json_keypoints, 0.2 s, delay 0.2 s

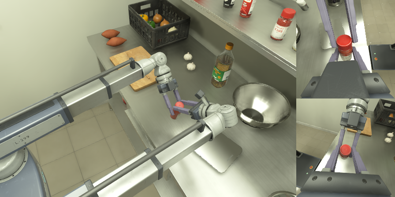R 733 101 195, -19 83 -52, 97 24 2, 38. L 731 115 147, 3 -69 -72, -100 -6 2, 41. Camera 348 -361 907, 30 59 -75, 88 -47 -2
{"right": {"points": [755.9, 1.8, 258.0, 704.3, 94.4, 194.7, 760.7, 108.5, 196.1]}, "left": {"points": [727.2, 197.5, 234.0, 700.1, 112.8, 147.9, 761.2, 116.7, 146.5]}}

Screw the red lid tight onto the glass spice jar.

{"right": {"points": [730.0, -1.7, 257.9, 707.7, 101.6, 196.2, 756.2, 99.1, 193.6]}, "left": {"points": [700.9, 191.6, 234.8, 705.1, 106.2, 146.7, 754.0, 122.0, 148.8]}}
